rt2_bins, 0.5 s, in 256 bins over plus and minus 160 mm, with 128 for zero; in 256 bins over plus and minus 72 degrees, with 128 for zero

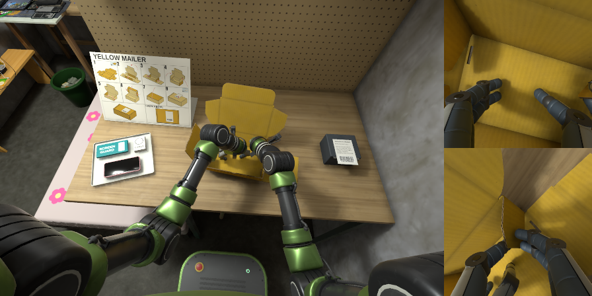R 567 -111 50, 45 -5 -89, -68 -66 -31, 0, tips 0 -10 146, 12 4 145, -12 10 147. L 548 -11 23, 21 1 -98, 4 -100 0, 51, tips 0 34 145, 12 -33 147, -12 -34 147. Base. Camera 94 3 830, 52 4 -85, 7 -100 0

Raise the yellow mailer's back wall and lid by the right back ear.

0 126 129 125 129 126 126 255 128 128 128 128 127 128 128 128 128 128 128 128 128 128 128 140 128 128 128 128 128 128 128 129 128 128 128 128
